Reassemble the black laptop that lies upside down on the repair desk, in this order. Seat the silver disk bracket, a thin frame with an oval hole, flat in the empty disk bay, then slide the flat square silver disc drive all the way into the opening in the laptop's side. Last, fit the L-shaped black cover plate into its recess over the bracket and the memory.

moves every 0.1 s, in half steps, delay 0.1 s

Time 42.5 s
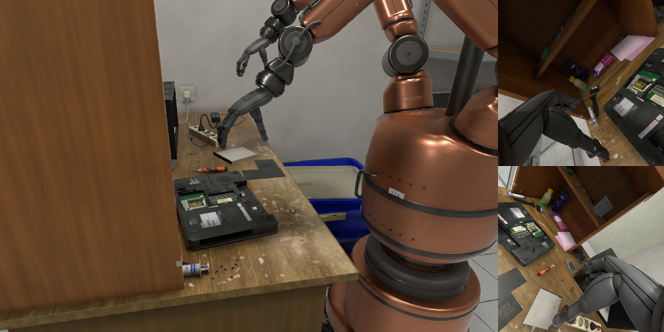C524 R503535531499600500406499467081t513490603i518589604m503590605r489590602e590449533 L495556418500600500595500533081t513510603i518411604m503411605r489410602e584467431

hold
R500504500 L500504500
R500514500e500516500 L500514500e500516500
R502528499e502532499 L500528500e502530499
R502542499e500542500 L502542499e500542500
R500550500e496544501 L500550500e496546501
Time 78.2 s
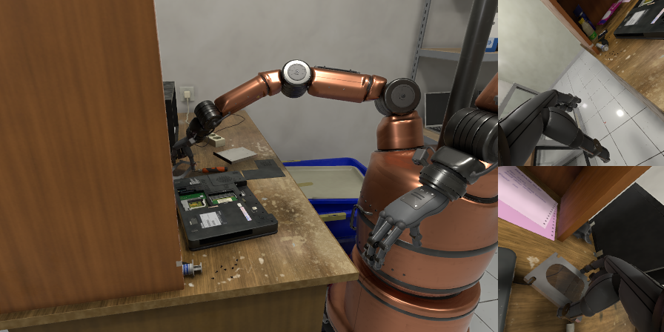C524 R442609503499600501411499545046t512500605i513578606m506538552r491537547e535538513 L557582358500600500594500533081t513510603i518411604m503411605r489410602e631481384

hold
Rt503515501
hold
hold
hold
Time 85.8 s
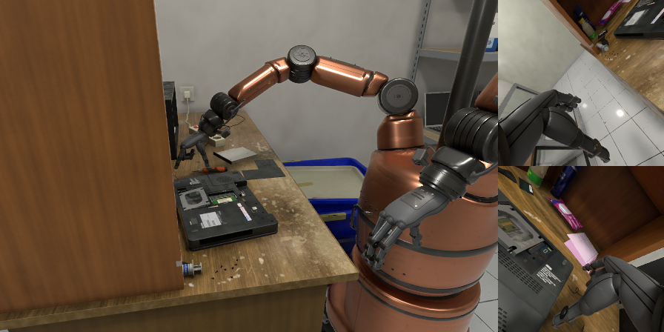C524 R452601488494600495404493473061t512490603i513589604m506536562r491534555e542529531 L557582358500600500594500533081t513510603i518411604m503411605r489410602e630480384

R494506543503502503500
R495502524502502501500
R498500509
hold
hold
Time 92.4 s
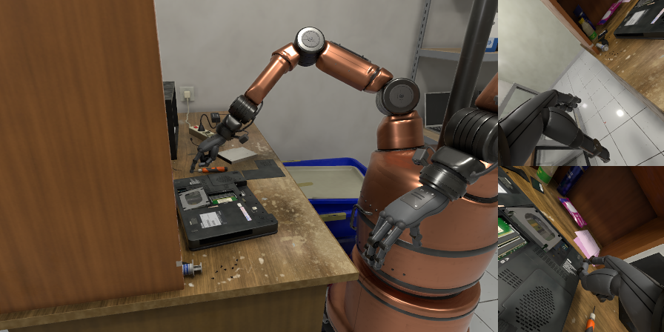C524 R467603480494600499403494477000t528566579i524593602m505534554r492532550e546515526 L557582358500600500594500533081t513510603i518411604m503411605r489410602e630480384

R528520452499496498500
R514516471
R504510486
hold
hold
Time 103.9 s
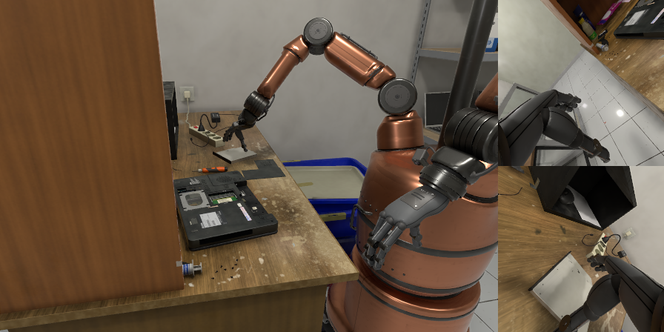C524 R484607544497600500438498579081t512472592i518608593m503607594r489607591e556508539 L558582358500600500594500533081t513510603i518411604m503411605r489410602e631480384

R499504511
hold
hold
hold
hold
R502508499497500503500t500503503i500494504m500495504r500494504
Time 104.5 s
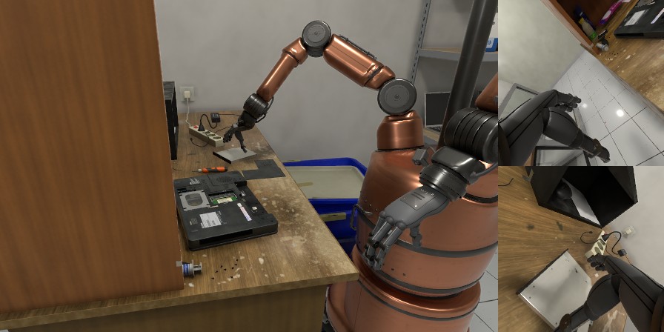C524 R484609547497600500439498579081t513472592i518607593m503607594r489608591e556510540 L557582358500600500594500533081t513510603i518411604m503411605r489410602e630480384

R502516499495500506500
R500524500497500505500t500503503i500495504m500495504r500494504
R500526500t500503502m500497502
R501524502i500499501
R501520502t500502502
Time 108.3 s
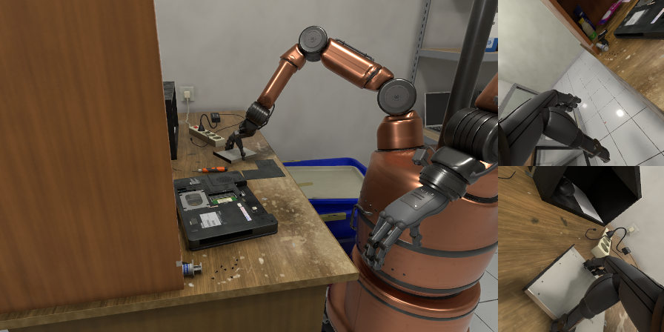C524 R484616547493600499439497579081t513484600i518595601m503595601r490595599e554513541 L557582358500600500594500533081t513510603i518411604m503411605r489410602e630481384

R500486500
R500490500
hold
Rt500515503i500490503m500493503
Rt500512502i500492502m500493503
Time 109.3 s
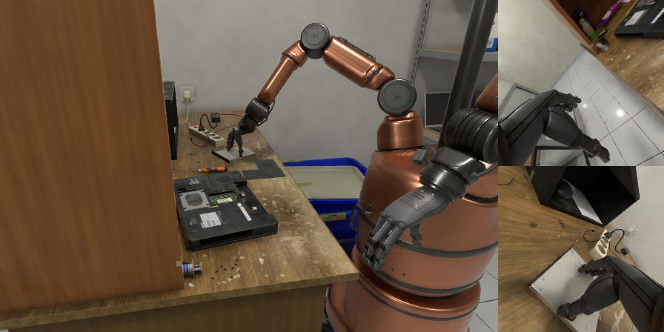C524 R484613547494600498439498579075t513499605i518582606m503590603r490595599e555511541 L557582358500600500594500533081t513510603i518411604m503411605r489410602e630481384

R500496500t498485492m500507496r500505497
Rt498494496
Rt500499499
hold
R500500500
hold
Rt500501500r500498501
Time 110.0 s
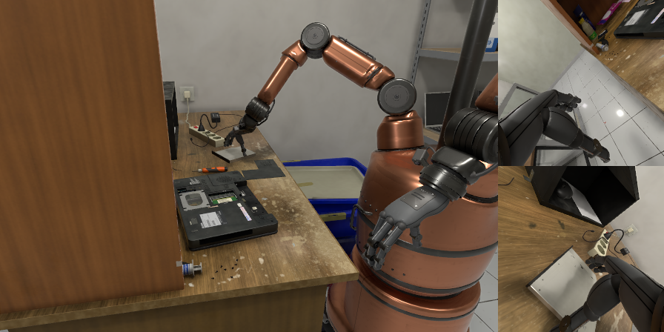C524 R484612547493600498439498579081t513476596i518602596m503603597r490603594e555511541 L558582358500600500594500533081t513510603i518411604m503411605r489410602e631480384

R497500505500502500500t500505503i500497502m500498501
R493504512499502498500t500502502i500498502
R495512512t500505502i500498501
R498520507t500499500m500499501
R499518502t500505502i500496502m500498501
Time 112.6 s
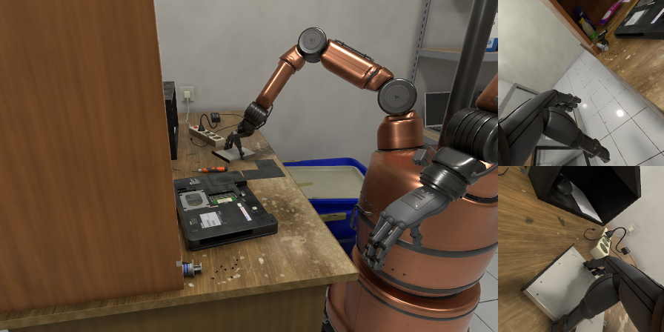C524 R483616549493600499440496580081t513482599i518596601m503598601r490595599e553515541 L558582358500600500594500533081t513510603i518411604m503411605r489410602e630481384

R502500499
R502498499
R502496499
R502494499
R500492500t500509503i500494501m500499500
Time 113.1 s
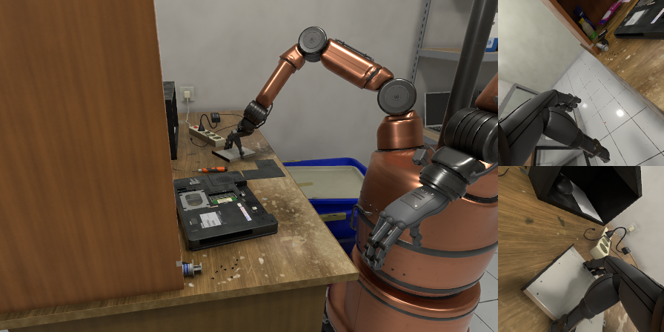C524 R483615549494600498440498580081t513483600i518595601m503596602r490595599e553514541 L557582358500600500594500533081t513510603i518411604m503411605r489410602e630481384

hold
R500496500
hold
hold
hold
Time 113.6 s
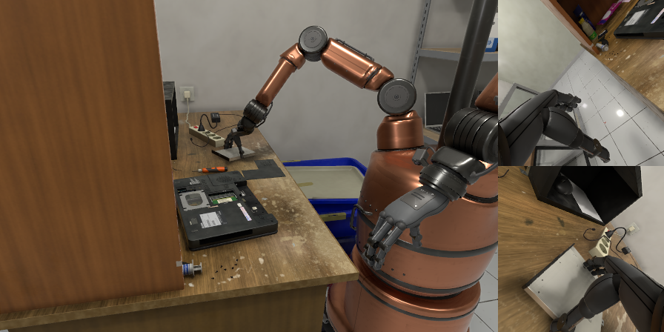C524 R483615549494600498440498580081t513484600i518595600m503596601r489595599e554513541 L557582358500600500594500533081t513510603i518411604m503411605r489410602e631480384

Rt499507502r500497501
R500496500
hold
hold
R502498499
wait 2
R500496500t498506502i500493503
R500492500
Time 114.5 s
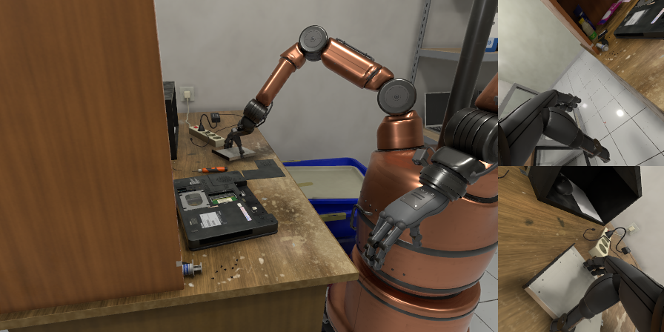C524 R483615549494600498440498580081t513484600i518596600m503596601r489595599e554513541 L557582358500600500594500533081t513510603i518411604m503411605r489410602e630480384

R500490500
R500490500
R500492500t501506502i500498501m500497501r500501500
R500494500
R502494499t501499501i500500501m500497503r500498502
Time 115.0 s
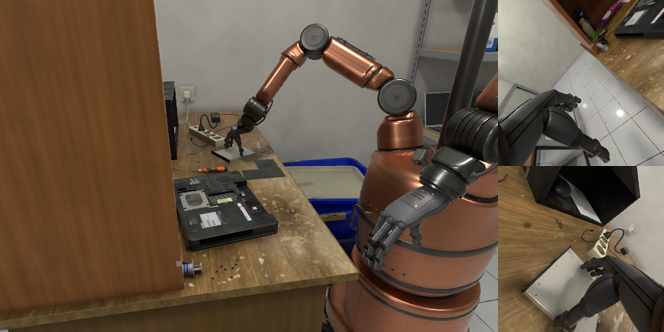C524 R483612549494600498440498580081t512490602i518589603m503595602r490593600e555512541 L557582358500600500594500533081t513510603i518411604m503411605r489410602e630480384

Rr500497502
Rt500499500i500499501m500497502r500496502
Rt500499500i500501500m500499500r500497501
Rt500504501i500498501m500499500
R501500504501498498500t500501500i500499500m500501499r500501500
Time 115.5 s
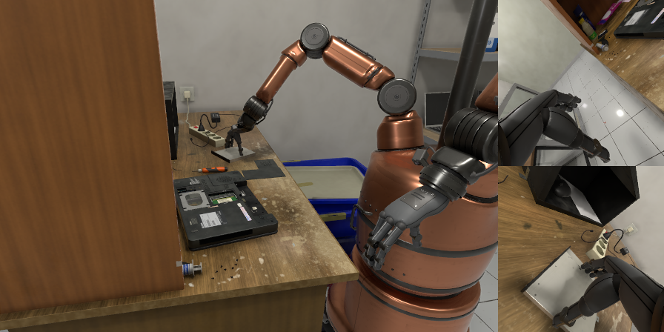C524 R483612549494600498440498580081t512490603i518590604m503591604r490590602e555511541 L557582358500600500594500533081t513510603i518411604m503411605r489410602e630480384

R500498506503498497500t500496498i500504498m500505498r500506497
R498498507503498497500t498489495i500511494m500508496r500509495
R499500502t499489495i500512494m500508496r500509495
R500506500i500509494
R502514499i500505496
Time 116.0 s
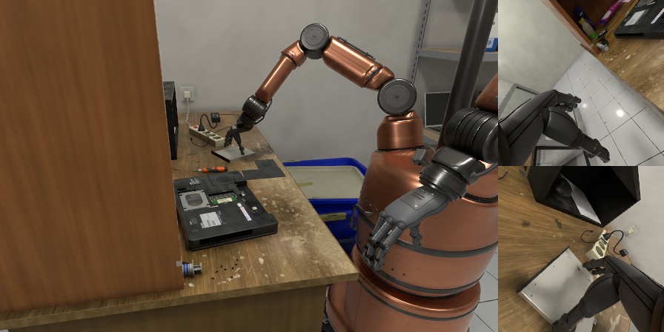C524 R483612550496600500438498579081t511481599i517597601m503599600r490599597e554512541 L558582358500600500594500533081t513510603i518411604m503411605r489410602e630480384

R502518499
R500520500
R501512502
R501504502t501499500
hold
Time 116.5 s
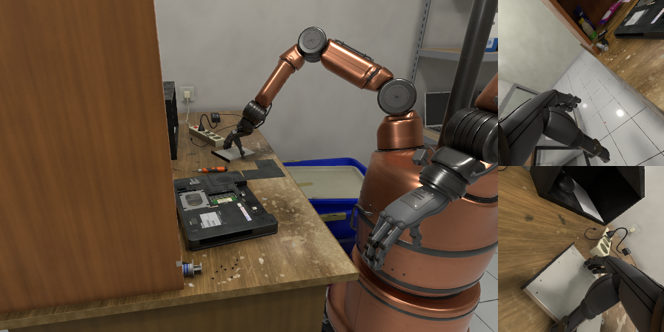C524 R483616550496600500438498579081t512480598i518599598m503600600r490600597e553514541 L557582358500600500594500533081t513510603i518411604m503411605r489410602e630480384

Rt501506503i500493505m500491505r500491505
Rt501511505i500489506m500489505r500489506
Rt500505501i500498500m500498500r500494503
Rt500505502i500500499m500500499
hold
Rr500499500
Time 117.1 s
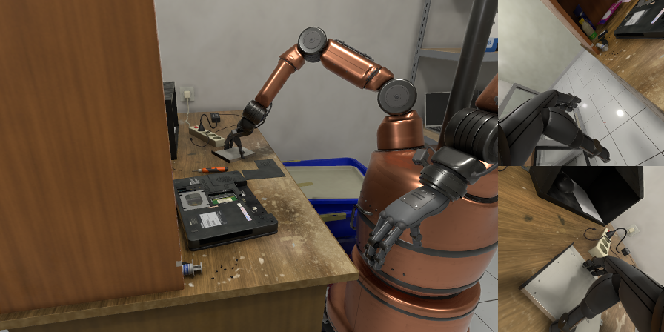C524 R483616550496600500438498579081t513482599i518596600m503596601r489594600e553514541 L558582358500600500594500533081t513510603i518411604m503411605r489410602e630480384

Rt499505502i500498501m500499501
Rt499507502i500496502m500497502
hold
Rt499506502i500496502
hold
hold
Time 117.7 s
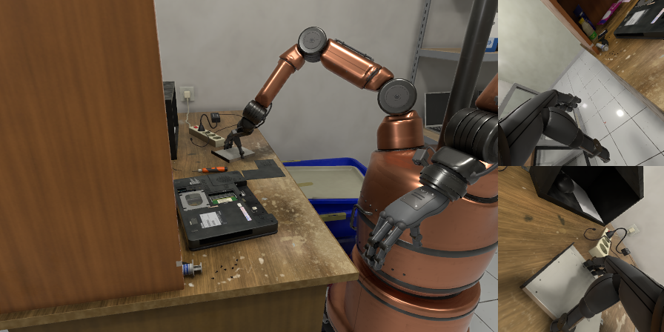C524 R483616550496600500438498579081t513483600i518596601m503597602r489596599e553514541 L558582358500600500594500533081t513510603i518411604m503411605r489410602e630480384

Rt499507503i500495502m500496501
Rt500512503i500493502m500495501
hold
R500504500t500514504i500492503m500495502
Rr501497501
R500506500
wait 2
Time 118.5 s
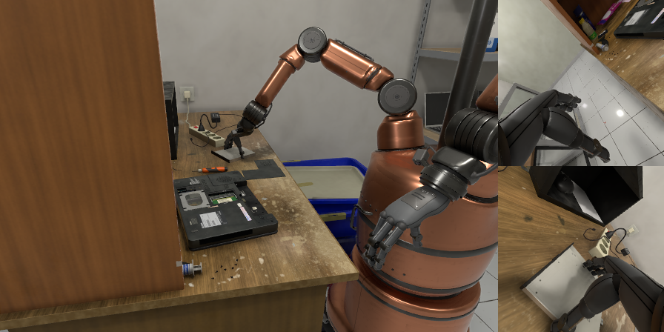C524 R483616550496600501439497579081t512484600i517595601m503596602r490595599e553514541 L558582358500600500594500533081t513510603i518411604m503411605r489410602e630480384

R502504499
R502500499
R500498500
R500494500
R500492500
R500488500
R500486500
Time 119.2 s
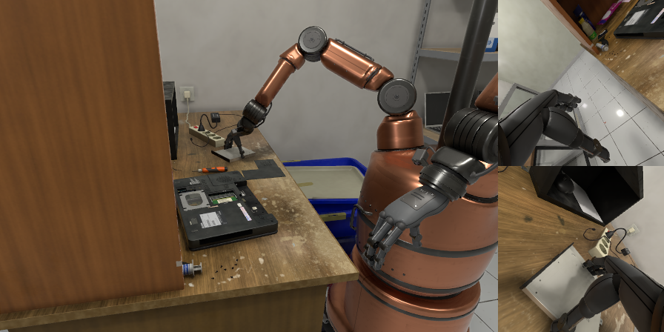C524 R483615550496600500438498579081t512484600i518595601m503595603r490595599e553514541 L557582358500600500594500533081t513510603i518411604m503411605r489410602e630481384

R500484500
R500484500
R500486500
R500488500
hold
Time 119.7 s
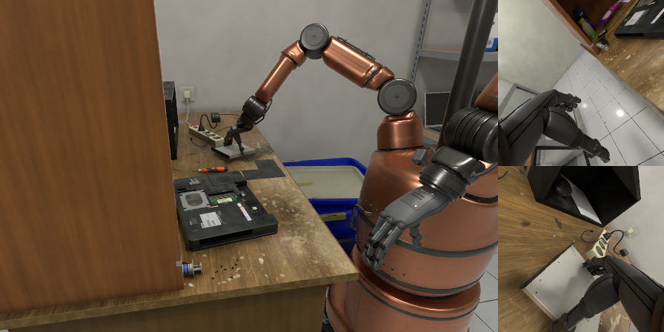C524 R483611550496600500438498579081t512484600i518595601m503595603r490595600e555511540 L557582358500600500594500533081t513510603i518411604m503411605r489410602e631480384

hold
R502496499t501513504m501497500r499497501
hold
R500498500
R500498500
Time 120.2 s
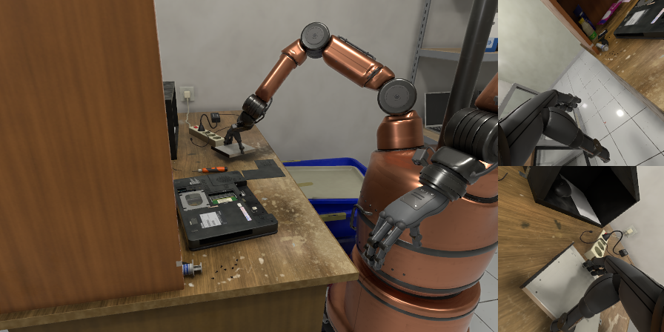C524 R483611550496600500438498579081t513484600i518595601m504595603r489595600e555511540 L557582358500600500594500533081t513510603i518411604m503411605r489410602e630480384

R501492496
R501482489
R502468479
R503460468500498500500
R503466447500490500500
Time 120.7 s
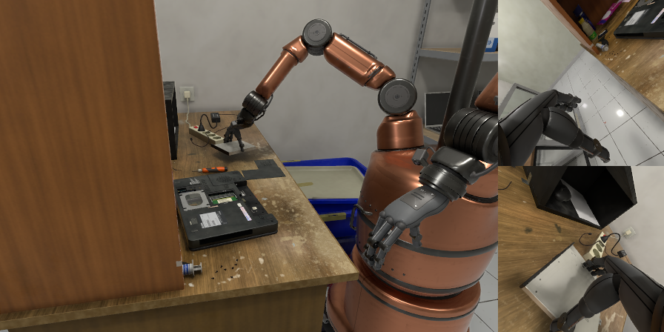C524 R483606547496600499438498579081t513484600i518595601m504595603r489595600e556508539 L557582358500600500594500533081t513510603i518411604m503411605r489410602e630480384

R506478426500484500500
R506488413500482500500t499513504i500491503
R507494408500480500500
R507498408500480500500e493498481
R506498407498478501500
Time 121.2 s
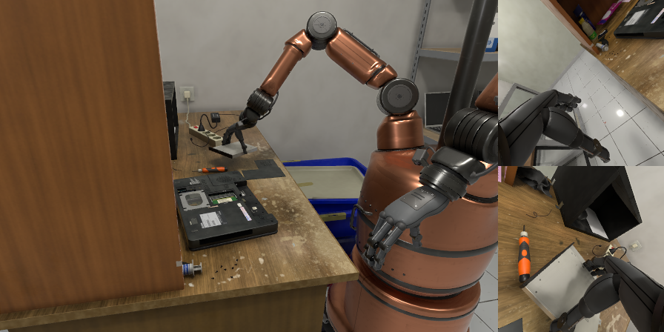C524 R485602526496600499427498568081t513483600i518595601m504595602r489594600e557503533 L557582358500600500594500533081t513510603i518411604m503411605r489410602e630480384

R507498408498480501500
R507498408501480502500
R507498408501478502500
R509498408498478501500
R507498408498480501500
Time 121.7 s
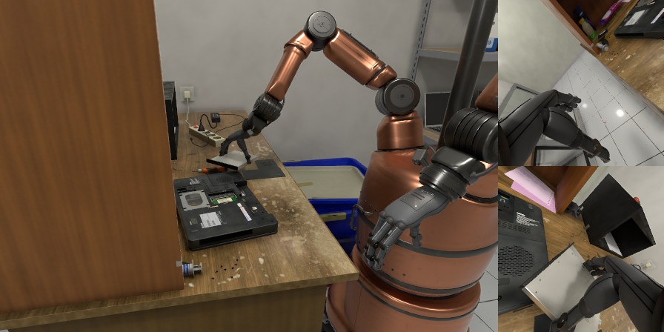C524 R487602500495600498415497552081t513483600i518594601m504595602r489594600e553503526 L557582358500600500594500533081t513510603i518411604m503411605r489410602e631481384

R507498408500480500500
R507498408500478500500e483512470
R507498408498478501500e483514471
R507498408498480501500
R507496408498480501500
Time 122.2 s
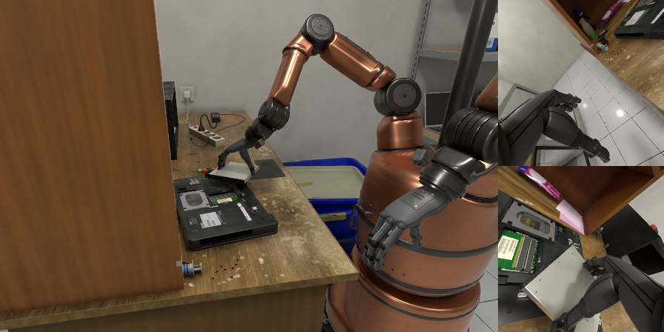C524 R488602475496600496406497534081t513483600i518594601m504595602r489594600e549506518 L557582358500600500594500533081t513510603i518411604m503411605r489410602e631481384

R507496408498480501500t499513504m499497500r501498501
R507498408499478502500
R507498408501478502500
R507498408500480500500e486520458
R507498408498480501500r500497501
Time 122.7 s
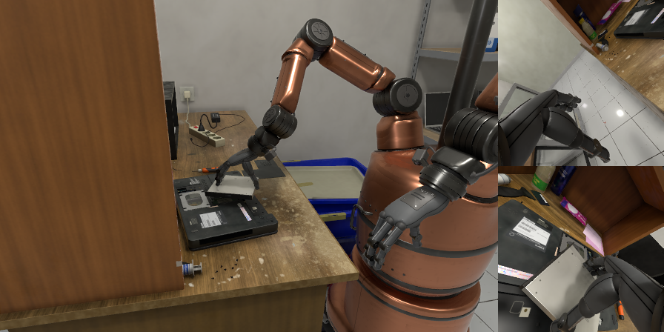C524 R490602449496600495401497515081t512483600i518594601m503595602r490595600e545509506 L557582358500600500594500533081t513510603i518411604m503411605r489410602e631481384

R505498411498478501500
R507498408498478501500
R506496407498480501500
R506496407500480500500
R507498410500478500500
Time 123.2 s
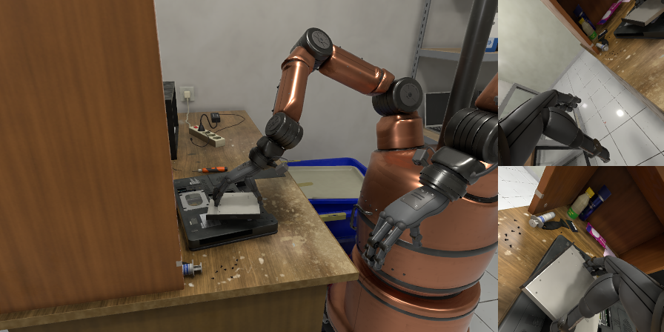C524 R492601424497600493400497495081t512483600i518594601m503595602r490594600e543515493 L557582358500600500594500533081t513510603i518411604m503411605r489410602e630480384

R507498408498478501500e497532453
R507498408499480502500
R505498411499480502500
R508496412498480501500
R506496427498484501500
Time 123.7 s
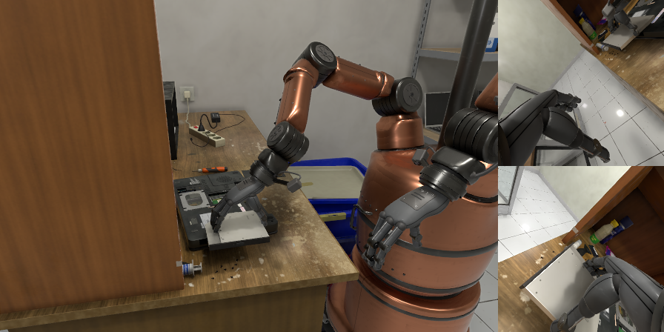C524 R494602399498600492403496476081t512483600i518594601m503595602r490594600e543524478 L557582358500600500594500533081t513510603i518411604m503411605r489410602e630480384

R506498440498486501500
R503498460500490500500
R501498475500494500500
R501496489
hold
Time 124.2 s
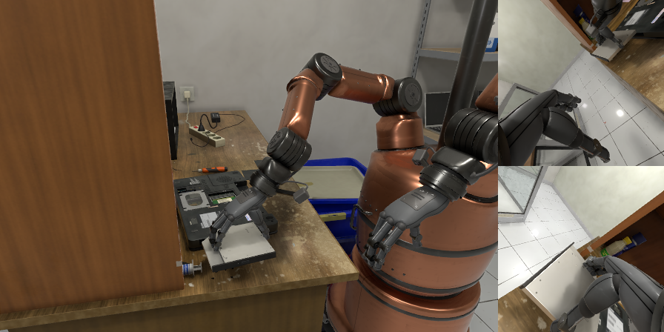C524 R495601387499600492406497466081t512483600i518594601m503595602r490594600e545530468 L557582358500600500594500533081t513510603i518411604m503411605r489410602e630480384

hold
hold
hold
R500510500501500502500
R501522498502500501500
R503532495507500502500
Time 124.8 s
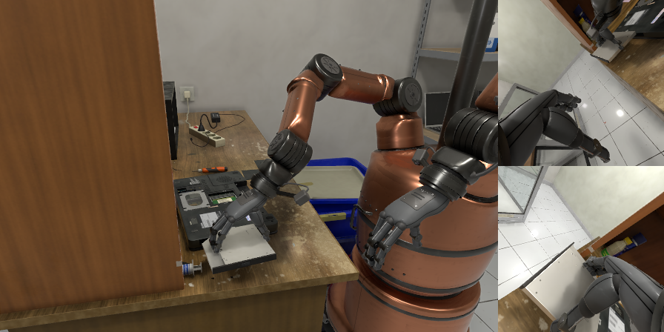C524 R495603387499600492406496466081t512483600i518594601m503595602r490594600e545530468 L557582358500600500594500533081t513510603i518411604m503411605r489410602e630480384

R503536497507500502500
R500528508505500503500
R497514518502500501500
R493504521
R493500519
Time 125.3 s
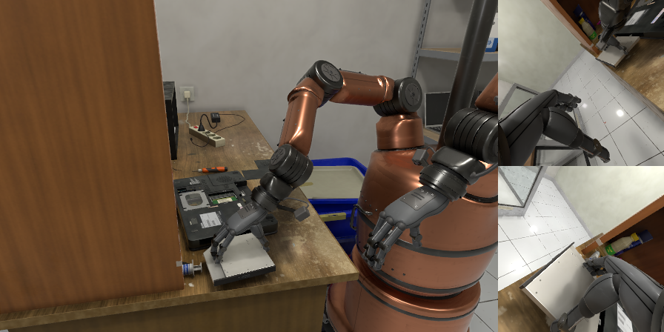C524 R495610388497600497406496466081t512483600i518594601m503595602r490594600e545534466 L557582358500600500594500533081t513510603i518411604m503411605r489410602e630480384

Rt501513504m501498501
hold
hold
hold
hold
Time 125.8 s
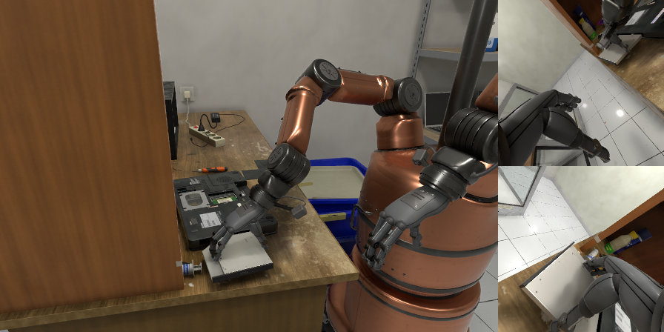C524 R494610390497600497406496466081t513483600i518594601m504595602r490594600e544534468 L557582358500600500594500533081t513510603i518411604m503411605r489410602e630480384

R499496504
R498494507498500499500
R498494509
R500496506498500499500
R499498504
